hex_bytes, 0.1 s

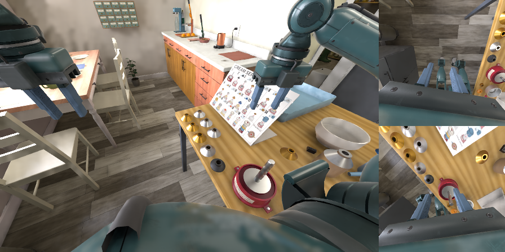R 227 224 328, 0 100 -1, 100 0 1, 56. L -272 177 232, -1 100 0, 98 1 19, 41. Base. Head -20 44. Camera 1337, 0 69 72, 100 0 0

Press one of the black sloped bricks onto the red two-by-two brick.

83590E88080D7FE8777E48008008008008008009F7800800800800800
